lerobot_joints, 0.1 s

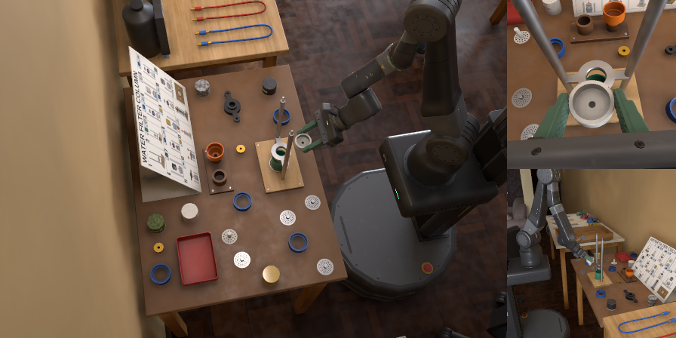R joints 39 35 121 117 30 30, 436 -139 171, 72 0 -70, 0 -100 1, 51. Torso joints 458. Base. Camera 768 539 1499, -11 -42 -90, -98 19 3
{"j1.pos": 39.2, "j2.pos": 34.8, "j3.pos": 121.0, "j4.pos": 116.5, "j5.pos": 30.3, "j6.pos": 30.1, "grip.pos": 46, "t1.pos": 457.7, "forward.pos": 0.0, "left.pos": 0.0, "turn_left.pos": 0.0}

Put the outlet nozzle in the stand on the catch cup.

{"j1.pos": 41.0, "j2.pos": 36.0, "j3.pos": 120.6, "j4.pos": 116.3, "j5.pos": 32.1, "j6.pos": 29.1, "grip.pos": 37, "t1.pos": 457.8, "forward.pos": 0.2, "left.pos": -0.1, "turn_left.pos": 0.0}
